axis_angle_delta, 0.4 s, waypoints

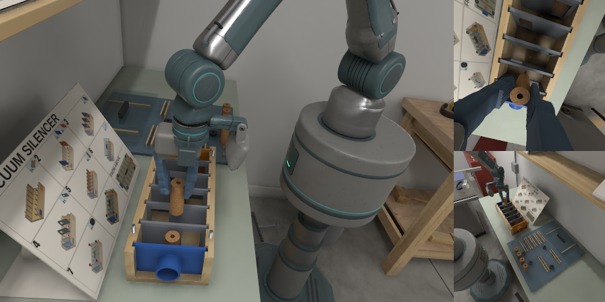R 436 369 180, 0 0 -100, -99 -14 0, 29. Base. Camera 353 820 621, 2 -81 -58, -98 -12 14

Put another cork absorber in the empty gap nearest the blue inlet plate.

position: 0.1 0.0 -4.4; rotation: 0.51 0.86 -0.01 0.7; gripper: 0.0
base: 0.0 0.0 0.0
